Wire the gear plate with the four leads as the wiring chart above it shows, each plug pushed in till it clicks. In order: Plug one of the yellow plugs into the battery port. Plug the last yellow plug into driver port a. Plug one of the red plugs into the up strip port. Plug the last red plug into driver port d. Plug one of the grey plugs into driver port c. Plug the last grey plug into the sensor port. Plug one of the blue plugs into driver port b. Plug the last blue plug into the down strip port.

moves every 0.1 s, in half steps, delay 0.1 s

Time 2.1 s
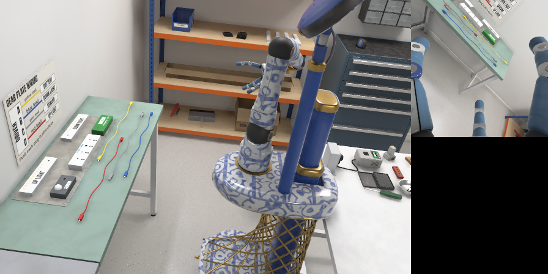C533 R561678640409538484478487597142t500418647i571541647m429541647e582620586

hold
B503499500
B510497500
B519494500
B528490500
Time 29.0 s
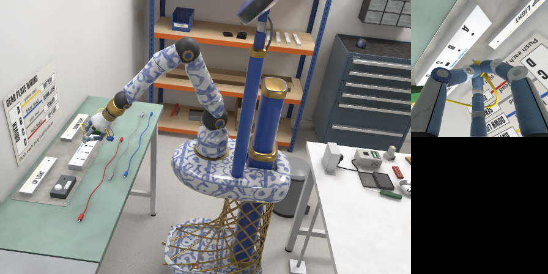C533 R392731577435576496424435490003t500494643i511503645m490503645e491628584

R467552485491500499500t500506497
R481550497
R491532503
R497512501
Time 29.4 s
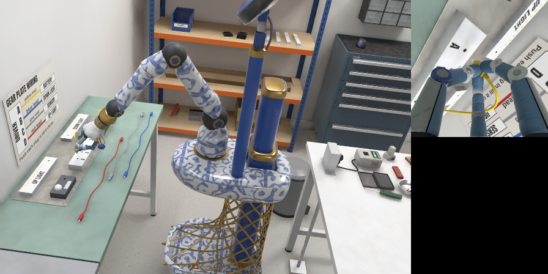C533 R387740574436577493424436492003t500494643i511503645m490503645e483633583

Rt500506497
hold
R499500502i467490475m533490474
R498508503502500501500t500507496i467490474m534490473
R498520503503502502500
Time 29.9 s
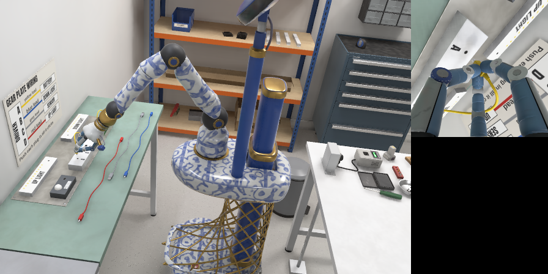C533 R387741574436576493424435492003t500494643i511503645m490503645e482634583

R497524501i467490475m533491474
R499518502i468491476m533491475
R501514503t500506497
R502512501i467491475m534491474
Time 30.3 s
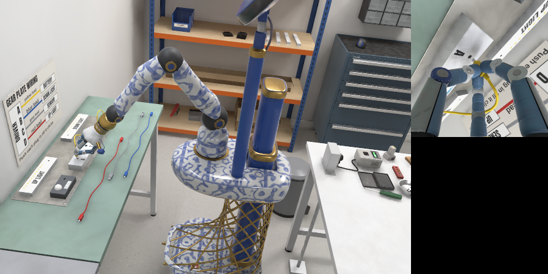C533 R386745575435576494425435492003t500494643i511503645m490503645e479636578

R500510500
R500512500
hold
Rt500504498
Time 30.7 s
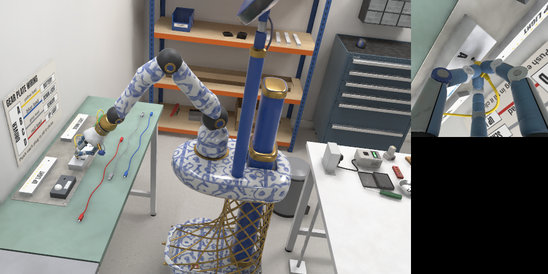C533 R386746575435575494425434492003t500495643i511504645m490504645e479637577

hold
hold
R497502501t500503499
R497494501
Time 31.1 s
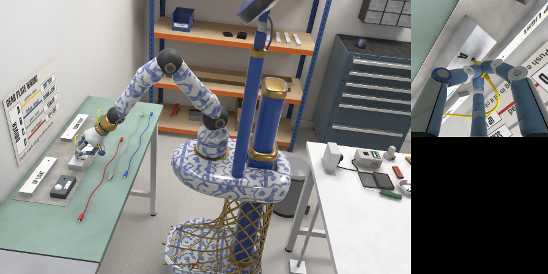C533 R386746575435575494425434492003t500495643i511504645m490504645e479637577

R498494499
R501496498m534491474
R503502499
R501506498t500503498m534492474
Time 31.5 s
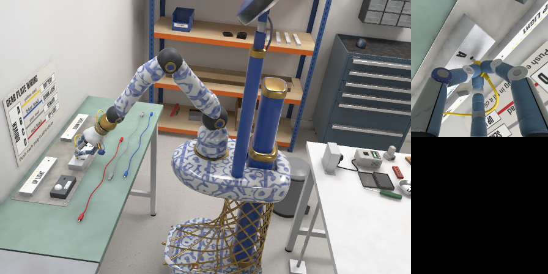C533 R386746575435576494425435492003t500494644i511503645m490503645e479636578

R500508500
R500508500
hold
Ri467491474m534491473
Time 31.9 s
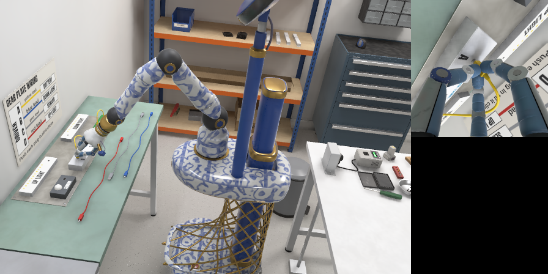C533 R387747575435576494425435492003t500494643i511504645m490503645e479637577

hold
hold
R499510502t500504499i466490473m535491472e494508487
R499518502
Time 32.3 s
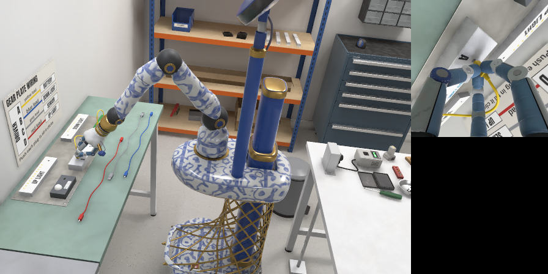C533 R387747575435576494425435492003t500494643i511504645m490503645e479637576

R497520501
R494522501
Ri466490473
Rt500515489i472486479m528486478
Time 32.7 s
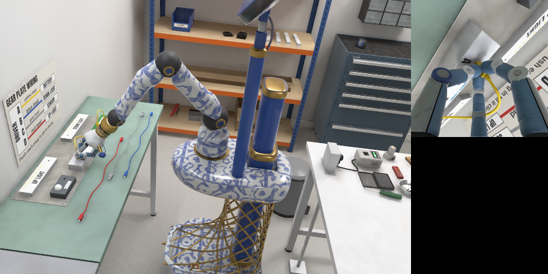C533 R387749575435575494425434492003t500495643i511504645m490504645e478638575

hold
hold
R496504502
R499494502t500512492i473486480m528486479
hold
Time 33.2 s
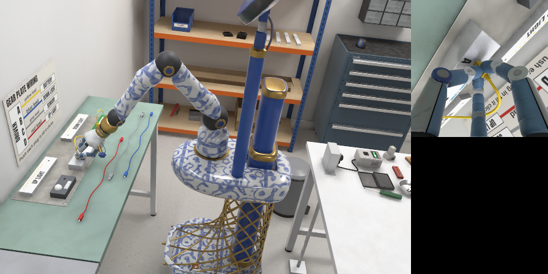C533 R387748575435576494424435492002t500496642i511503645m490503645e478638575

R499496502t500511493i473488481m528488480
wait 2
R499500502t500509495i479492487m521491486
Rt500503498i492497496m508497496
R499502502t500499500i501500500m499500500
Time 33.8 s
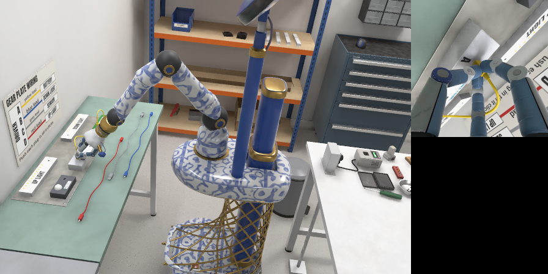C533 R387748575435576494425435492005t500494642i513503646m488503646e478638576

Rt500499500i501501500m499501500
Rt500498500i501501500m499501500
Rt500497500i501501499m499501499
Rm498501499
R500498500t500498500i501501499
R507490500t500494502i504504501m495504501
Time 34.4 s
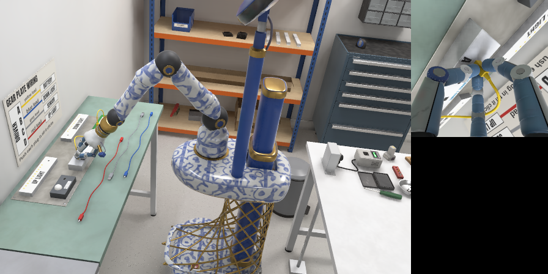C533 R387748575435576494425435492010t500491642i515505645m486504645e478638575

R516478501t500491503i504506501m496505501
R527468503t500491503i502504501m497505501
R534460503
R541448503t500496502i500501501
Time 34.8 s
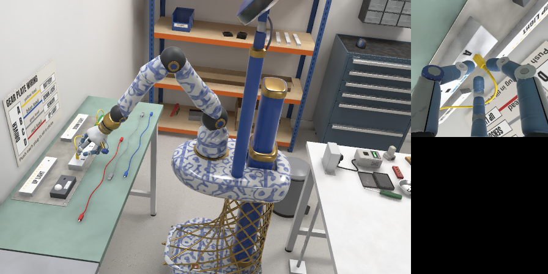C533 R391743575435576494425435492022t500483645i518509646m483509646e482635577

R543444500498502499500
R530462487488506497500
R514482471474512495500
R508490462463518495500
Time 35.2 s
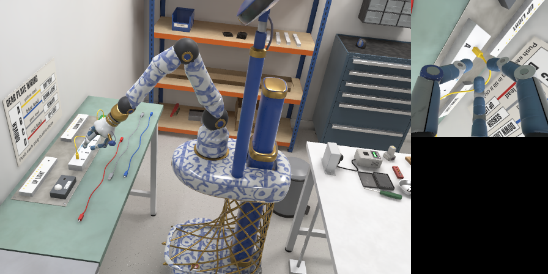C533 R399734573436576491423436502025t500480647i518510647m482510646e494627584

R509488453457522493500
R510490449453524488500
R509490446451524484500
R509492446452522482500
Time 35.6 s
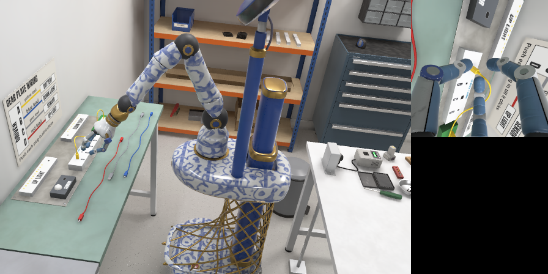C533 R400732563438576479422446531025t500480647i518510647m482510646e494626592

R509492446453522481500
R508496445455522477500
R508500445456522473500
R508502445458522470500
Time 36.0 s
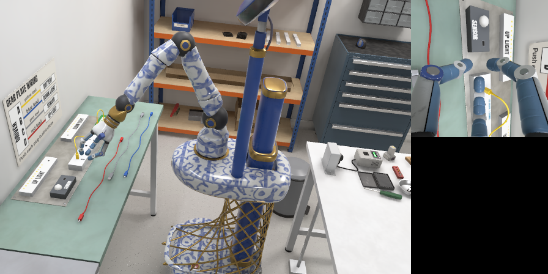C533 R403730551445575464424473559025t500480647i518510647m482510646e490628604

R506504447459524468500
R508508448462522467500
R509510446463522466500
R508512448467522463500
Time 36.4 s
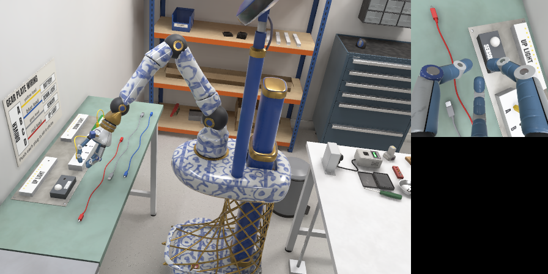C533 R405732539456575450434510574025t500480647i518510647m482510646e482634611

R508516448469522460500
R507518450473522458500
R508520452475522457500
R508522452478522457500
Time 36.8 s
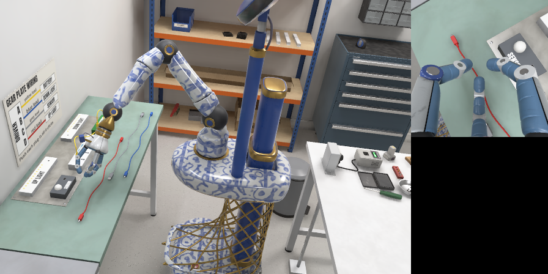C533 R407735528469574441456544578025t500480647i518510647m482510646e474641613

R508522452479522455500
R508522452482520455500
R507522457487518455500
R507520461492516461500e471530476
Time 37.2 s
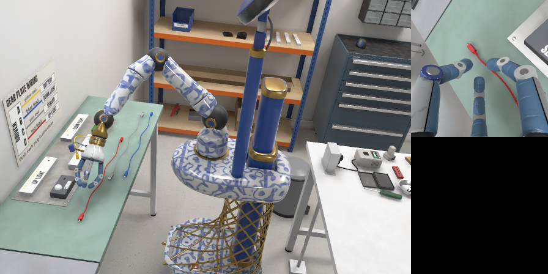C533 R409740517485573434488565575025t500480647i518510647m482510646e465649609

R505516467494514470500e478524478
R504508483497508483500e489512488
R501502496499504494500
hold
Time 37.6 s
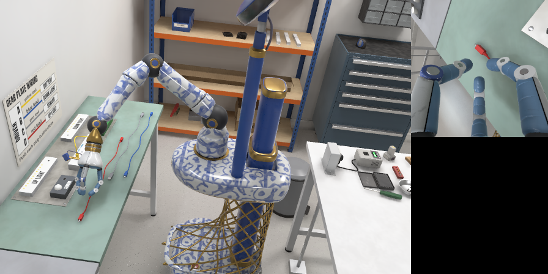C533 R410743511493573432507568573025t500480647i518510647m482510646e461654605

hold
hold
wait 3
R499510487
R499522473
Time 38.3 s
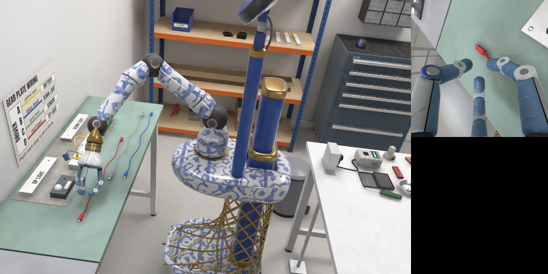C533 R410743511493573432507568573025t500480647i518510647m482510646e461654605

R497528465500498500500
R497530462
R497532462
R498534463
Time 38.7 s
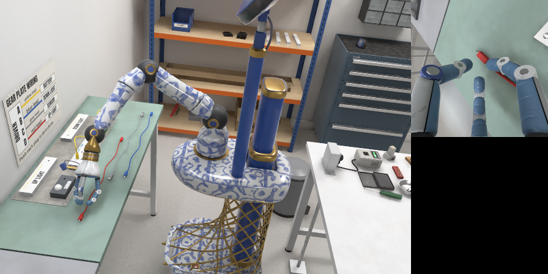C533 R409749503494573432507568573025t500480647i518510647m482510646e457658599

R499534473
R499530483
R500522493
R499516497
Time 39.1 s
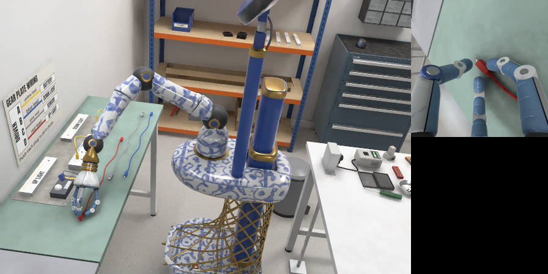C533 R409756498494573432507568573025t500480647i518510647m482510646e454664594

R500514500
R502512501t500503500i497499500m502499500
Rt500506500i496500501m504500501
R501510498i496501501
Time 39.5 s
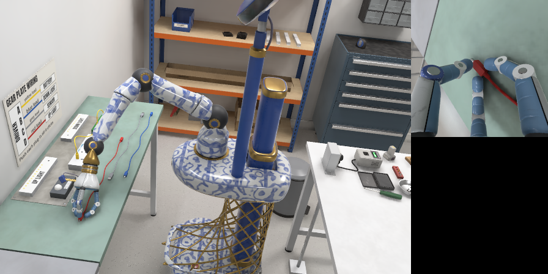C533 R409758498493573432507568573020t500481647i516506646m483506645e453666594

Rt500506500i496501501m504502501
R501508498t500506500i495501501m504502501
R501508498m504502501
R501510498t500504498i495502499m504502499
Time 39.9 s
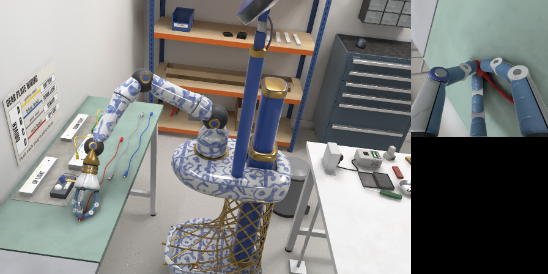C533 R409758498493573432507569573010t500487647i512503646m487503646e453666594

Rt500511493i487497492m513497493
Rt500517489i479493486m520493487
R501510498t500518489i478492486m521492487
Rm521492487
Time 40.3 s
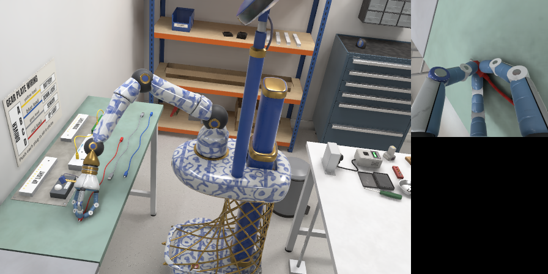C533 R409759498493573432506569572007t500489646i511502645m489503644e452666594

R500500500
R500488500t500517490i478492486
R500476500
R502468501t500511494i477491484m522491485
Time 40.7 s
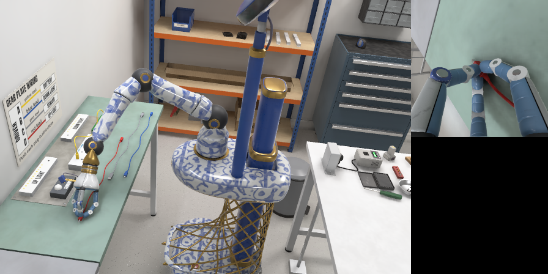C533 R409757498493573432507569572003t500494643i511503645m489503645e453666594

R502466501
R500468500
R500480500
Rt500509495m523491485
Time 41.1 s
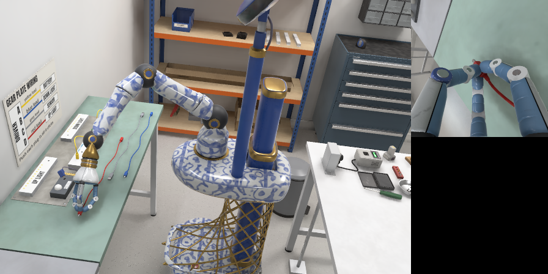C533 R409750498494573432507568573003t500494643i511503645m489503645e456660594

hold
hold
R500476514t500510494i474490482m525490483
R497456529501498503500t500511493i473490480m526490481
R498450539502494511500m527490481
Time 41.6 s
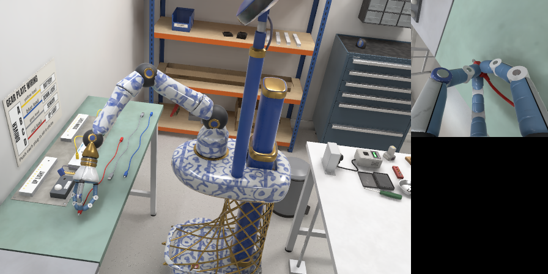C533 R409748499494573432507568573003t500494643i511503645m489503645e457659595

R500456543505490522500t500511494
R500460555508486534500
R501462568511482541500
R500468577516480544500t500510494i472490479m528490480
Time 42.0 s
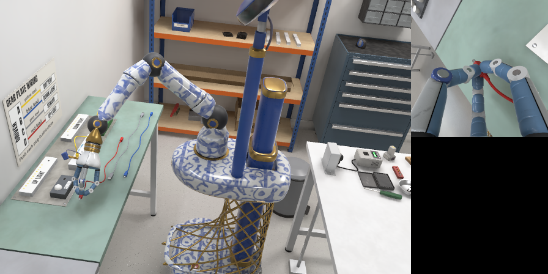C533 R408737511484574435487564576003t500495643i511503645m489503645e466647605

R497474580521480545500
R499480581522480543500
R500484584526478541500
R497488584528478540500
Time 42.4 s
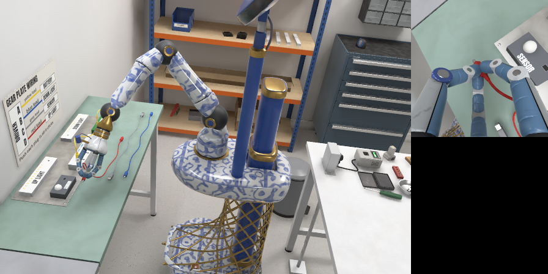C533 R408733527470575441460546579003t500495643i511503645m489503645e474640611

R495490583532478538500
R490490584535478535500
R479492582536478533500t500509495i471491478m529491479
R466494576538478530500
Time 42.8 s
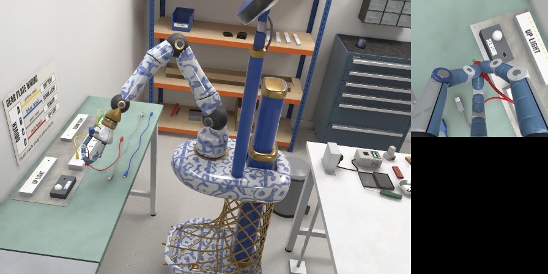C533 R406730546456576452437512577003t500495643i511503645m489503645e485633615

R454494570542478528500
R441496560543476526500
R430498547542476523500e479506467
R420502534544478520500e466512454
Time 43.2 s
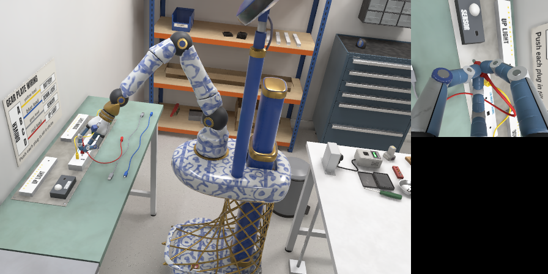C533 R394729562446578468425473560003t500495643i511503645m489504645e485632610

R415502523548478518500t500508496i470491478e457518445
R411504515549476513500e451526444
R412508514548476510500e447534450
R417516510545478508500e445542456
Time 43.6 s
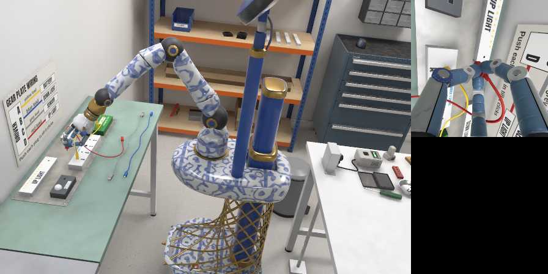C533 R375730568442580485420448530003t500495644i510503645m489504645e475638601

R425522508542480506500e446548462
R437530504534484503500
R450540503523490501500t500507496m530491478
R468546501512494501500
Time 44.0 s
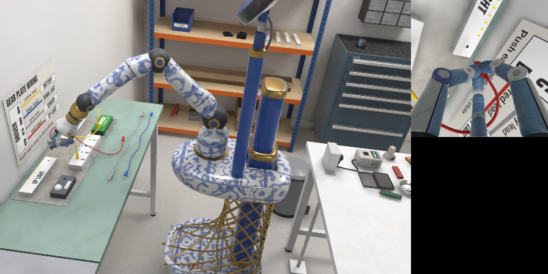C533 R361734570441580497420441505003t500495644i510503645m489504645e466646597

R484544499t500515490i474488482m525488483
R494528498
hold
hold
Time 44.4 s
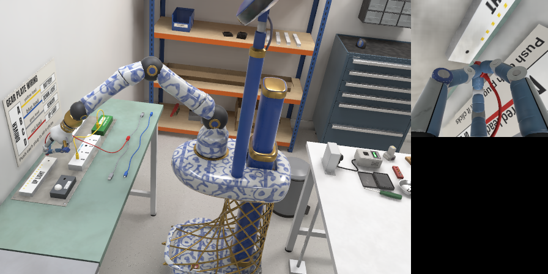C533 R357743571441580500420441500002t500496643i511503645m489503645e461653594

hold
hold
hold
hold
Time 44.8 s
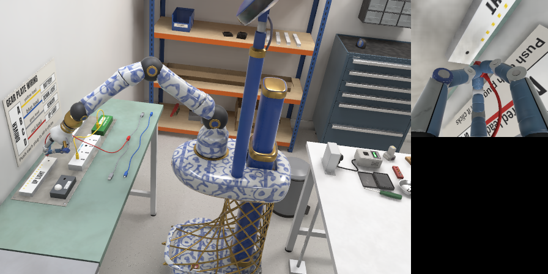C533 R357743570440580500420440500002t500496643i511503645m489503645e461653594

hold
R500512500
R499524502503500499500t500514491i474488481m526488482
R499524502
